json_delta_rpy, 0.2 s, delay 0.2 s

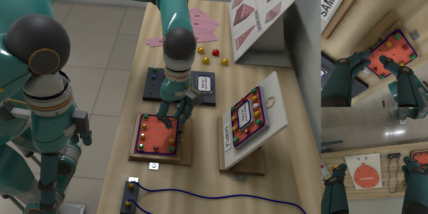R 358 -415 265, 0 0 -100, 0 100 0, 126, tips 0 -75 146, 12 74 147, -12 74 147. L 499 -57 59, 2 1 -100, -67 -74 -2, 20, tips 0 20 148, 12 -17 147, -12 -16 147. Base. Camera 544 -755 744, -9 73 -68, 99 15 3

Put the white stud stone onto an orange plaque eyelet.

{"left": {"position": {"x": -12.1, "y": 39.5, "z": 0.0}, "grip": 0.13, "thumb": {"thumb_x": 0.0, "thumb_y": -1.0, "thumb_z": -0.8}}}
